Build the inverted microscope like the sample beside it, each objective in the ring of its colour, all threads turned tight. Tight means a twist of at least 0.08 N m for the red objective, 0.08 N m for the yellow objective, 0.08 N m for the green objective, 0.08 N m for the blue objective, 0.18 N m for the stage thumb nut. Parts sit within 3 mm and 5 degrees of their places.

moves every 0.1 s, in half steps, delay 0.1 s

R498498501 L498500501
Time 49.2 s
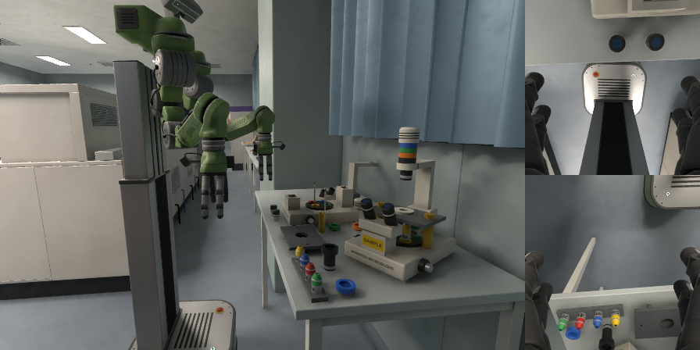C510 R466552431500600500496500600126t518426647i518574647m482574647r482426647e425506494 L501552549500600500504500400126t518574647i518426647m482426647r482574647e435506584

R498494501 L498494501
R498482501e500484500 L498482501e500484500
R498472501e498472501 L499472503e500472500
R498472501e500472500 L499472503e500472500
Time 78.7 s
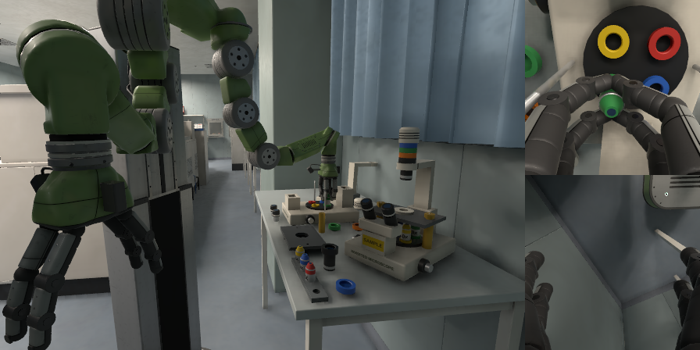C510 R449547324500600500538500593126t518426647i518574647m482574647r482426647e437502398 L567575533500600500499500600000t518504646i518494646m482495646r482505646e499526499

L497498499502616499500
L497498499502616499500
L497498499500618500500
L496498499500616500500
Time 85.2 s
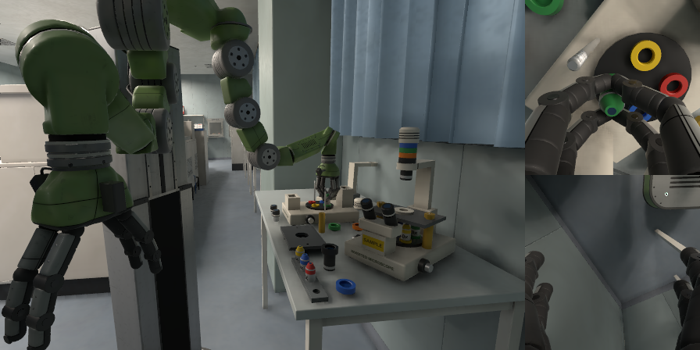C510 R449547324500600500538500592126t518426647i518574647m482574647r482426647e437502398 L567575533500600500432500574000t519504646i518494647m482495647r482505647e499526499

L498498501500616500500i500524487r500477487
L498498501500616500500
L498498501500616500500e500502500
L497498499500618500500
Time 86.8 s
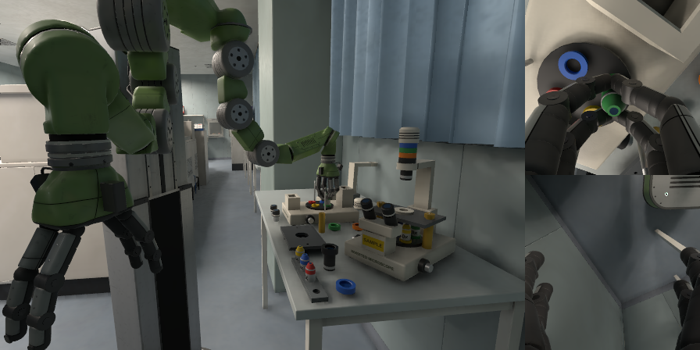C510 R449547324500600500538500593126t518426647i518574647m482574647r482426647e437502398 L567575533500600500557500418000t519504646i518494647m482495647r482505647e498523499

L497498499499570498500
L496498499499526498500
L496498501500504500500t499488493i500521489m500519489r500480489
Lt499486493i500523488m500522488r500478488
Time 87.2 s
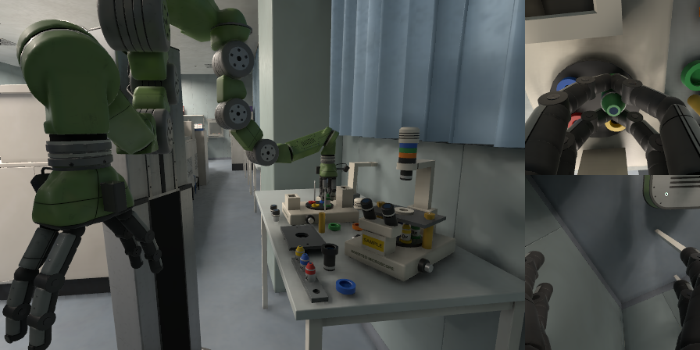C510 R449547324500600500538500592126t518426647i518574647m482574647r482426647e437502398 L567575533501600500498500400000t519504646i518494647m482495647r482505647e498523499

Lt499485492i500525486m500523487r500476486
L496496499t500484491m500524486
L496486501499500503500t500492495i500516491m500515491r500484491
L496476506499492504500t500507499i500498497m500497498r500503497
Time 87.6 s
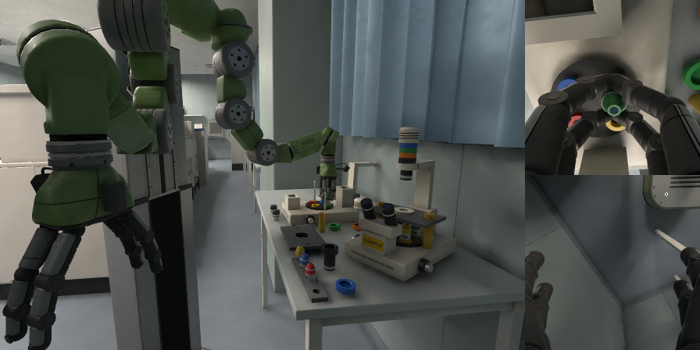C510 R449547324500600500538500592126t518426647i518574647m482574647r482426647e437502398 L567575533500600500498500400000t519504646i518494647m482495647r482505647e498522499

L496468506501456504500t499517500i500485499m500484500r500516499
L497468503501418502500t499516501i500483501m500483501r500517501
L497470499498398501500t499512501
L497474499498394501500r500506501
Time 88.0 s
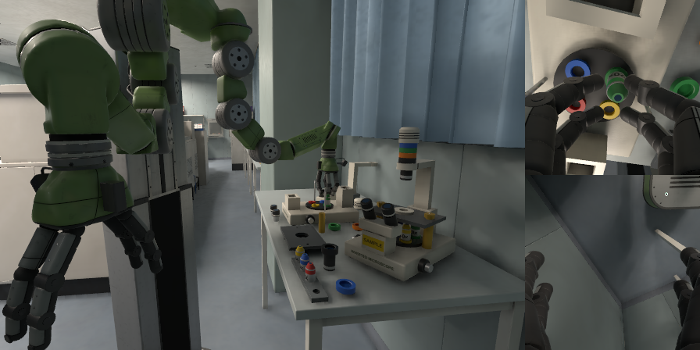C510 R449547324500600500538500592126t518426647i518574647m482574647r482426647e437502398 L566569534498600499537500407023t518520647i518481646m482481646r482519646e500521500

L499482498497394503500t500501500m500498500
L499492498495394504500
L499498496493394504500
L501500496489400504500
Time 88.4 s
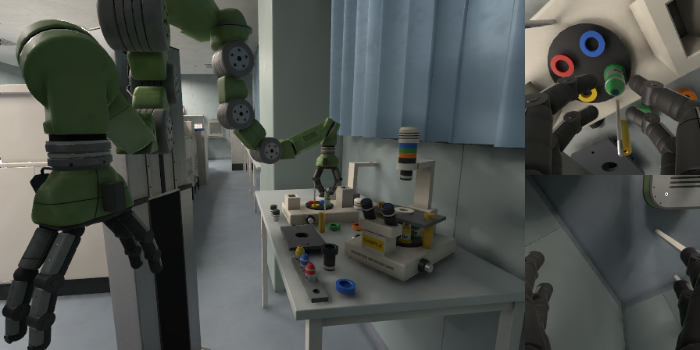C510 R449547324500600500538500593126t518426647i518574647m482574647r482426647e437502398 L566566533498600495591500459029t518523647i518478647m482478647r482522647e501521501

L499512490478438505500
L498522486470476504500
L498528486467496502500
L499526490473500501500
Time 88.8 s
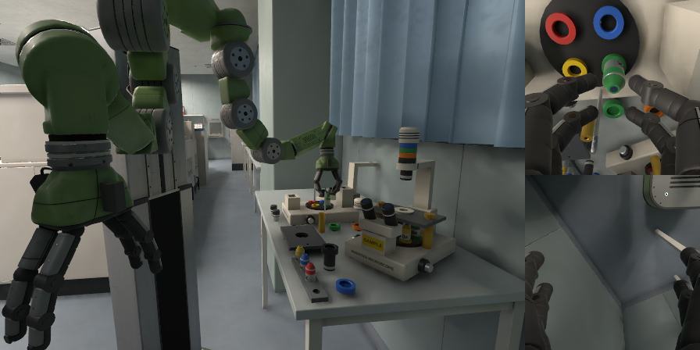C510 R449547324500600500538500592126t518426647i518574647m482574647r482426647e437502398 L566569531499597478600500496029t518523647i518478647m482478647r482522647e502522504

L498516494483500499500
hold
L497498499
hold
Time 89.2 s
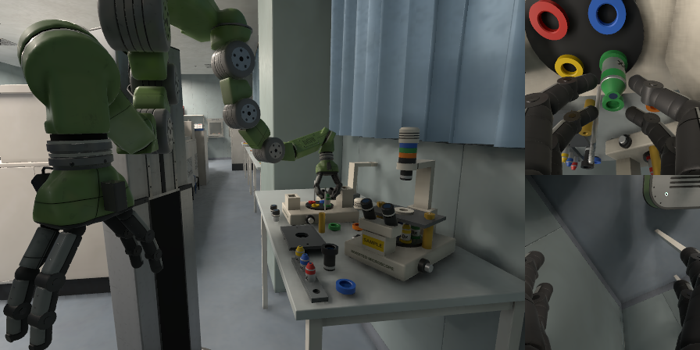C510 R449547324500600500538500592126t518426647i518574647m482574647r482426647e437502398 L567573529499594467600500497029t518523647i518478647m482478647r482522647e504521507

Lt500497500i500503500m500503500r500497500
Lt500495500i500505500m500505500r500494500
Lt500495500i500505500m500505500
Lt500499500i500505500m500505500r500494500
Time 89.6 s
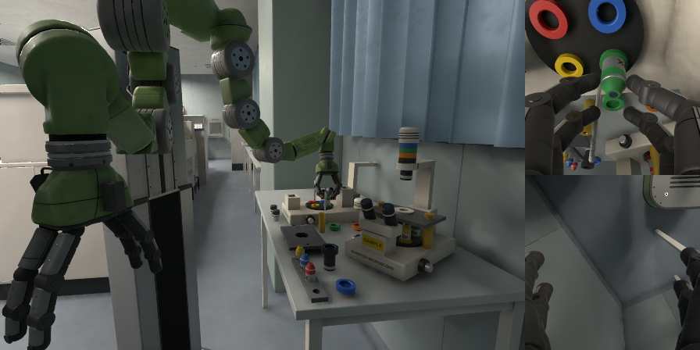C510 R449547324500600500538500592126t518426647i518574647m482574647r482426647e437502398 L567572529499595468600500497023t518520647i518481647m482481647r482519647e504521507

Li500501500m500505500r500494500
Lm500505500r500494500
Lm500505500r500494500
Lm500505500r500494500
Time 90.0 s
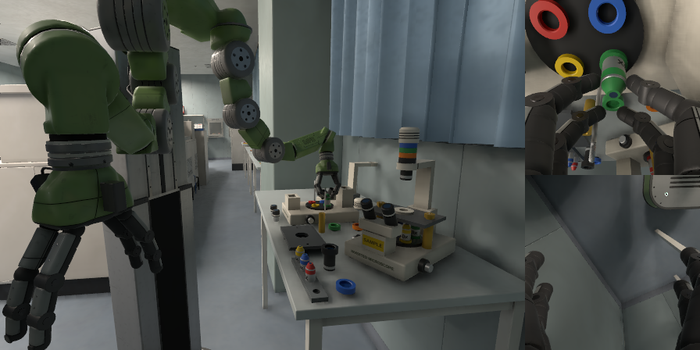C510 R449547324500600500538500592126t518426647i518574647m482574647r482426647e437502398 L567572529499595468600500497023t518520647i518481647m482486647r482512647e504521507

Lm500505500r500494500
Lm500506500r500494500
Lm500506500
Lt500492497i500511496m500509495r500491495
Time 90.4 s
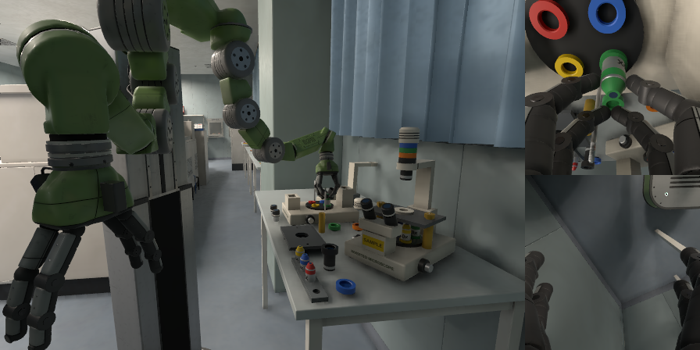C510 R449547324500600500538500592126t518426647i518574647m482574647r482426647e437502398 L567572529499595468600500497023t518520647i518481647m482491647r482506647e504521507

Lt500482493i500525489m500522487r500477486
Lt500480491i500529486m500525484r500474483
Lt500480492m500525485r500474484
Lt500480491i500529486m500526484r500473483
Lt500479491i500530485
Lt500479490m500527483r500472482
Lt500478490i500531484m500528482r500471481
L497498499500502500500t500477489i500533483m500529481r500470480
L496498499500514500500i500533482m500530481r500469479
L496498499500528500500t500476488i500534481m500530480
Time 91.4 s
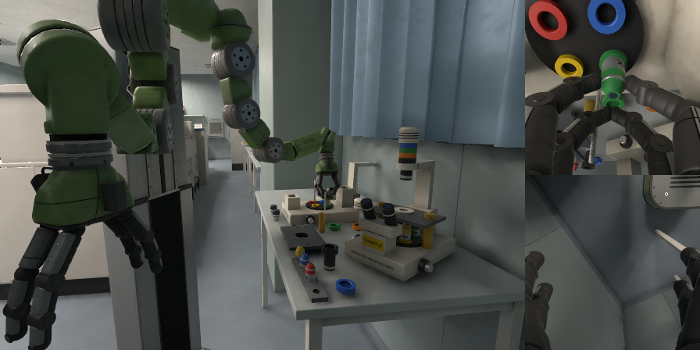C510 R449547324500600500538500592126t518426647i518574647m482574647r482426647e437502398 L567573529498595467600500495018t518518646i518483646m482494645r482504646e504521507

L496498499500534500500t500475488i500535481m500531479r500468478
L494498500500534500500i500536480m500532479r500467477
L494498500500534500500t500473486i500538477m500534476r500465474
L494498500500534500500t500470484i500541474m500537472r500462470
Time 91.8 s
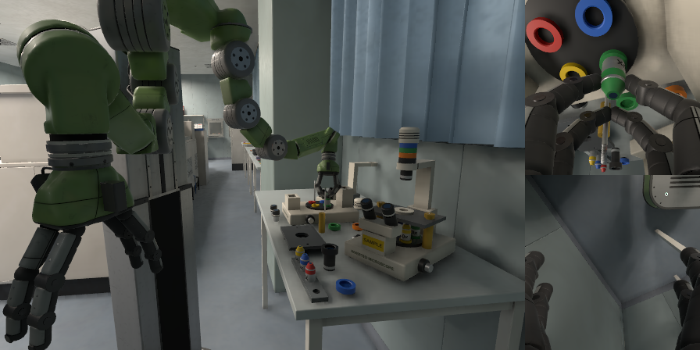C510 R449547324500600500538500592126t518426647i518574647m482574647r482426647e437502398 L566573529491595468597500474018t519517646i518483646m482494645r482504646e506519508

L494498500500534500500t500469483i500543472m500539470r500460468
L494498500499534498500t499469482i500544471m500540469r500460467
L494498502501534497500
L494498502502532499500
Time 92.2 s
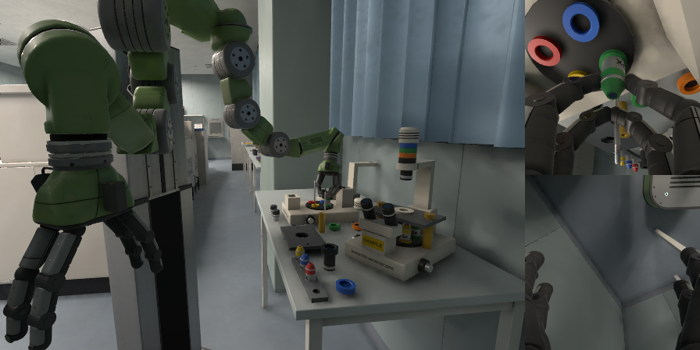C510 R449547324500600500538500592126t518426647i518574647m482574647r482426647e437502398 L565573530484594472586499449017t519517646i518483646m482494645r482503645e509516508

L494498500500520500500
L496498499500508500500
hold
hold
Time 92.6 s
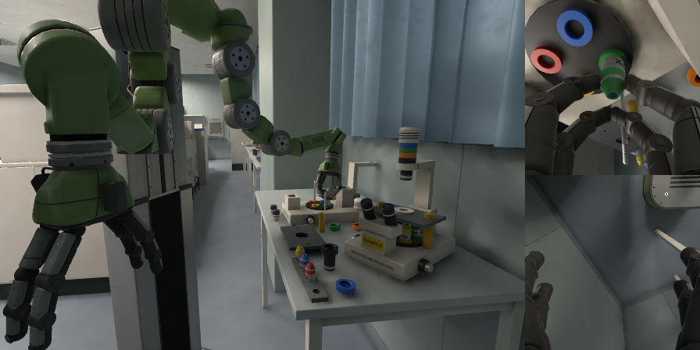C510 R449547324500600500538500592126t518426647i518574647m482574647r482426647e437502398 L565573530480595474579500439017t519517646i518483646m482494645r482503645e510515508

Lt500483493i500525488m500523487r500477486
L496496501t500499500i500501500m500501500r500499500
Lt500501500i500499500m500499500r500501500
Lt499501500i500499500m500499500r500501500
L497498499t499501499i500498499m500499499r500501499
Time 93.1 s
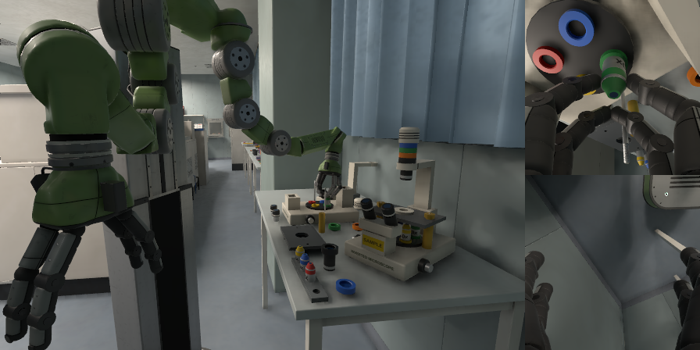C510 R449547324500600500538500592126t518426647i518574647m482574647r482426647e437502398 L564572530480595474579500439022t519520646i518481647m482492646r482506646e510515508

L497494499t500501499i500498499m500498499r500502499
L497478499t500506500i500494500m500490500r500510500
L497458499t500507501i500496501m500487501r500515501
L500442494t499505501i500498501
L500438487502498499500t499500500r500508500
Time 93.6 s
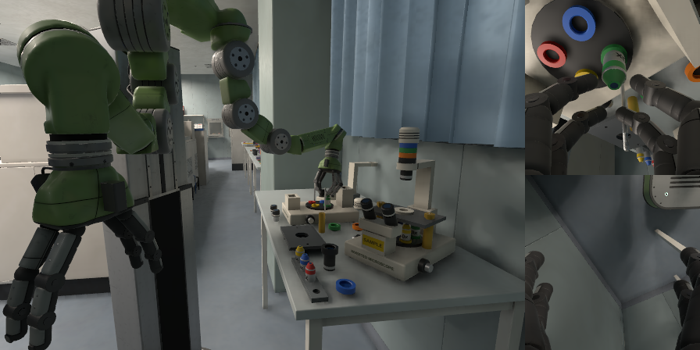C510 R449547324500600500538500592126t518426647i518574647m482574647r482426647e437502398 L564568530480595475579500439032t519525646i518477646m482484646r482514646e510513508

L499458490t500497500i500501500m500497500r500504500
L497482497t500496500
Lm500499500e503472503
hold
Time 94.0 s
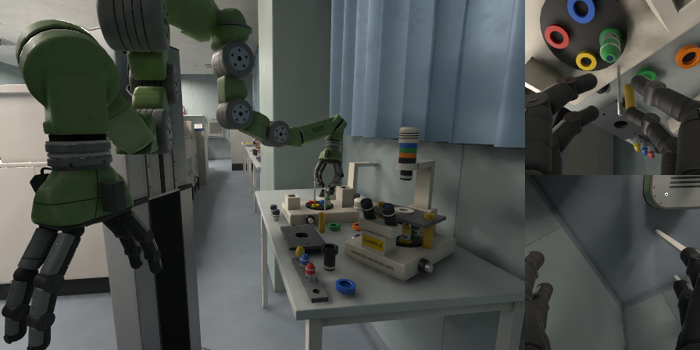C510 R449547324500600500538500592126t518426647i518574647m482574647r482426647e437502398 L565560528481595475580500439032t518525646i518477647m482478646r482522646e509507507

hold
Le503478501
hold
hold
L501478451504494499500t500495500i500506500m500504500r500495500
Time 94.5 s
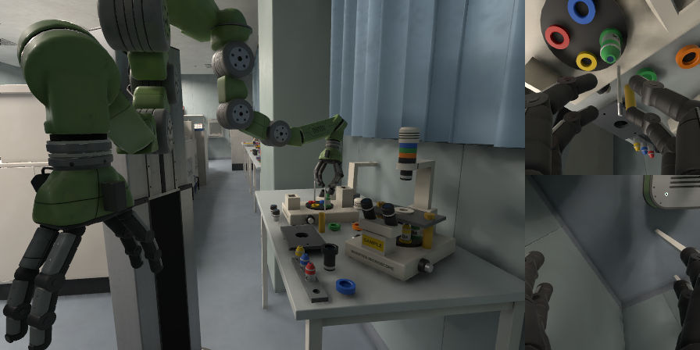C510 R449547324500600500538500592126t518426647i518574647m482574647r482426647e437502398 L565560529481595475580500439029t518523647i518477647m482478646r482522647e510506507

L504460402508488499500
L498464372510484499500t500495500m500505500e459486440
L487482363509480497500t500492497i500512495m500511496r500489496
L470498365511478496500t500499500i500501500m500501500r500499500
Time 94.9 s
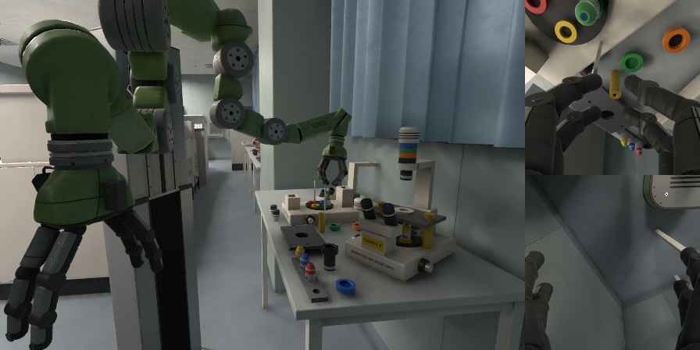C510 R449547324500600500538500592126t518426647i518574647m482574647r482426647e437502398 L565554512483596479584503445019t518518647i518483647m482481646r482518647e504504498

L457512371512476498500m500499501
L450520373513474496500i500495502
L445526377513472496500
L443530378511472494500
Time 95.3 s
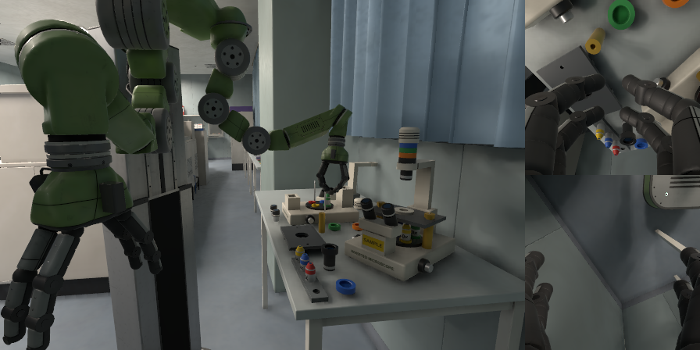C510 R449548324500600500538500592126t518426647i518574647m482574647r482426647e437502398 L560555488488598485591505459015t518516646i518485646m482484646r482516646e491513488

L444530380509472495500
L445530377509470495500
L449530376509470495500
L451530375507472496500
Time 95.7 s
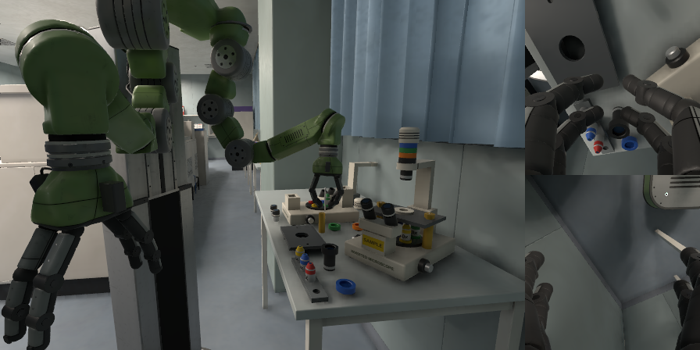C510 R449547324500600500538500592126t518426647i518574647m482574647r482426647e437502398 L547562459496600494598503481017t518517646i518483647m482483647r482517646e480523486

L451528375507474496500
L451526375505476496500
L451526375501478497500
L452530379499482498500
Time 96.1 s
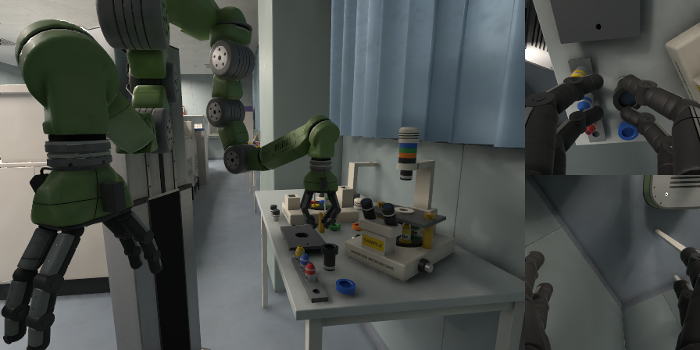C510 R449547324500600500538500592126t518426647i518574647m482574647r482426647e437502398 L538568437500600500600500498017t518517646i518483647m482483647r482517646e481527482

L454536391498484501500
L466538423496488501500
L482536458
L492524484
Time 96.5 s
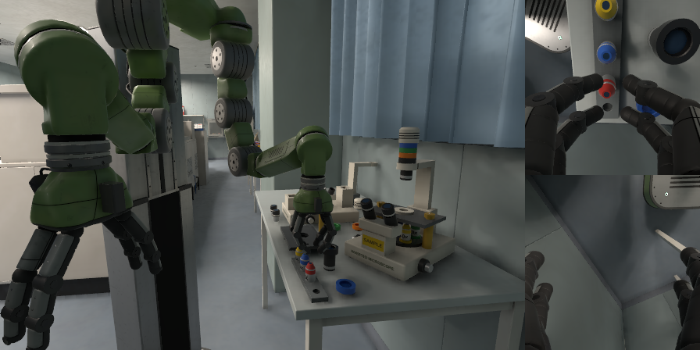C510 R449548323500600500538500592126t518426647i518574647m482574647r482426647e437502398 L528576411500600501599499512017t518517646i518483647m482483647r482517646e485528473

hold
hold
hold
hold
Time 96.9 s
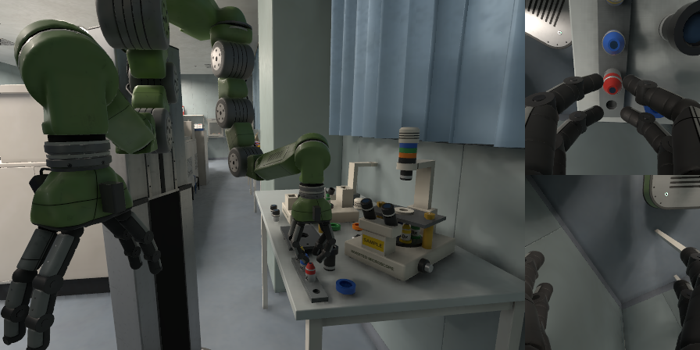C510 R449548324500600500538500592126t518426647i518574647m482574647r482426647e437502398 L527579409500600500599500513017t518517646i518483647m482483647r482517646e485528472

L499498503500498500500
L499510503
L498530501498500501500
L496542501
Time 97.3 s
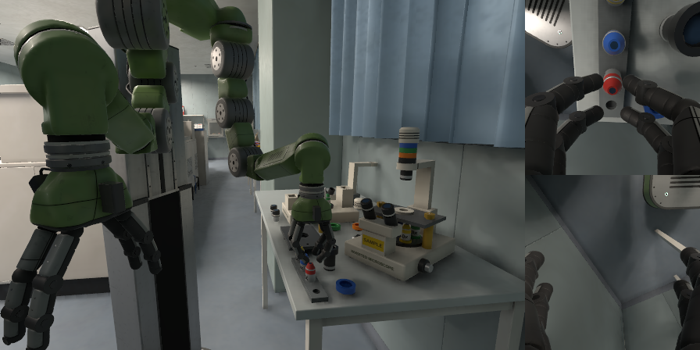C510 R449548324500600500538500592126t518426647i518574647m482574647r482426647e437502398 L527579409500600500599500513017t518517646i518483647m482483647r482517646e485528472

L497544503
L499534503
hold
L499502503497500499500
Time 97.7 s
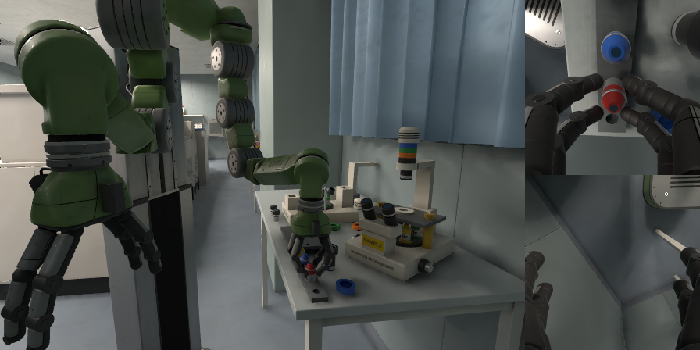C510 R449548324500600500538500592126t518426647i518574647m482574647r482426647e437502398 L527588409500600500599500513017t518517646i518483647m482483647r482517646e484529473

L499498503
hold
Lt500495500i500505500m500505500r500495500
hold
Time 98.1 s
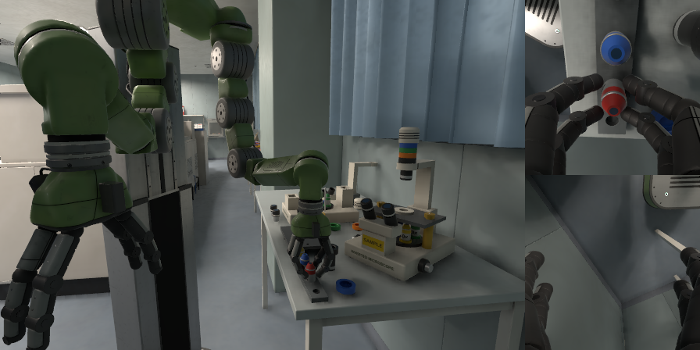C510 R449548324500600500538500592126t518426647i518574647m482574647r482426647e437502398 L527589409500600499599500513017t518517646i518483647m482483647r482517646e484529474

Lt500495500i500505500m500505500r500495500
Lt500495500i500505500m500505500r500495500
Lt500495500i500505500m500505500r500495500
Lt500495500i500505500m500505500r500495500
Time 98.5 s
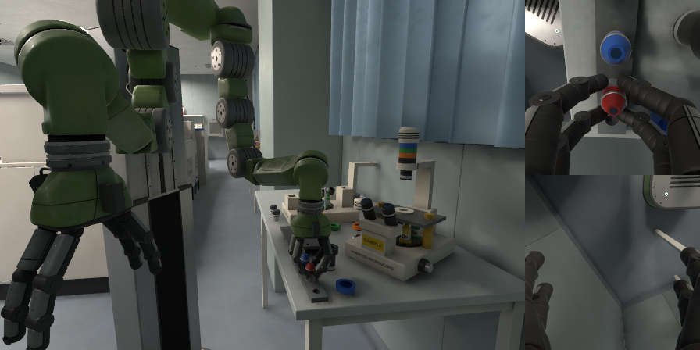C510 R449548324500600500538500592126t518426647i518574647m482574647r482426647e437502398 L527589409500600499599500513007t518511647i518488647m482488647r482512647e484529474

Lt500495500i500505500m500505500r500495500
Lt500497499i500505498m500505498r500495498
Lt500491495i500514493m500514493r500486493
Lt500485492i500522488m500522488r500479488
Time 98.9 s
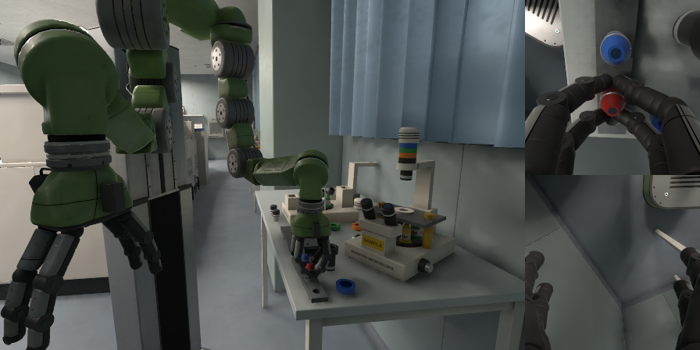C510 R449548324500600500538500592126t518426647i518574647m482574647r482426647e437502398 L527589409500600499599500513000t518506647i518493647m482493647r482507647e484529474

Li500522489r500479489
Lt500488495i500518492m500517492r500483492
hold
Lt500488494i500517491
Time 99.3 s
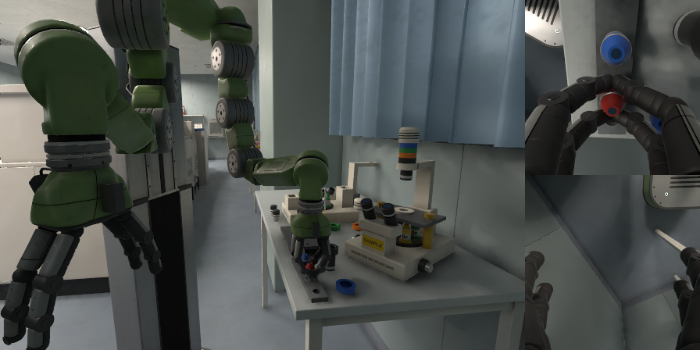C510 R449548324500600500538500592126t518426647i518574647m482574647r482426647e437502398 L527589409500600499599500513000t519505646i518495646m482495646r482505646e484529474

hold
hold
hold
L499500504
hold
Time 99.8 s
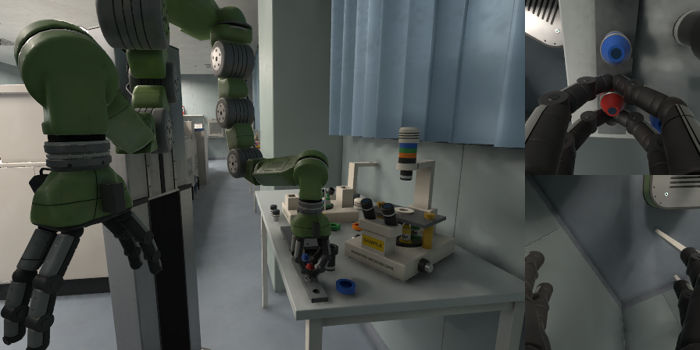C510 R449548324500600500538500592126t518426647i518574647m482574647r482426647e437502398 L527589409500600499599500513000t519505646i518495646m482494646r482505646e484529474

hold
Lm500518491
Li500518490r500483491
L501496502t500487493i500519490m500519490r500482490
L501476504500496500500r500481490
L501452510500490500500
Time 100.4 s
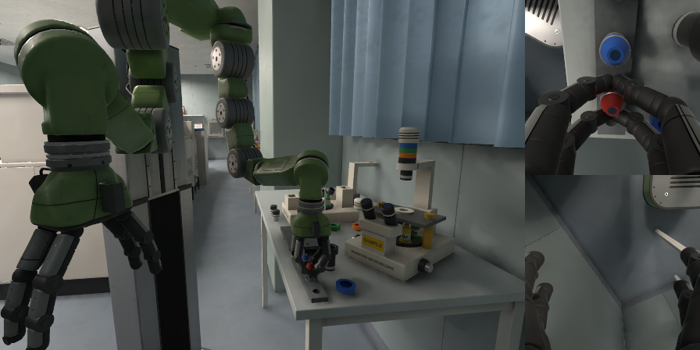C510 R449548324500600500538500592126t518426647i518574647m482574647r482426647e437502398 L527589409500600499599500513000t519505646i518495646m482495646r482505646e484529474

L510430537500472500500t500488494i500517491m500517491r500483492
L521418565500448500500t500487494i500518490m500519490r500482491
L529420594501426502500t500486493i500521489m500521489r500480490
L531432612501410502500t500484491i500523487m500523487r500478487
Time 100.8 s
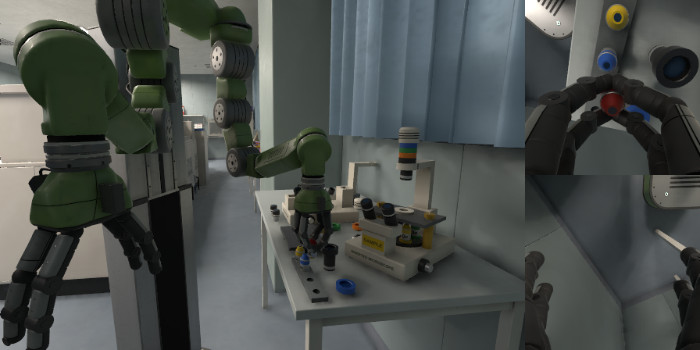C510 R449548324500600500538500593126t518426647i518574647m482574647r482426647e437502398 L530573418500600498592500539000t519505646i518495646m482495646r482505646e483529477

L529448621501398502500t500483491i500524486m500524486r500477487
L526460624501388502500
L522474623501384504500
L519482620503382503500
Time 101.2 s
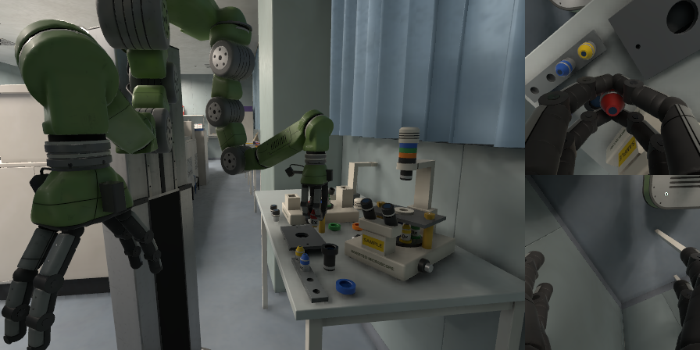C510 R449547324500600500538500592126t518426647i518574647m482574647r482426647e437502398 L536564440500600497550502587000t519505646i518495646m482495646r482505646e478528485

L515488615503382503500
L514492613503384501500
L514494613503384501500
L514494613503382503500
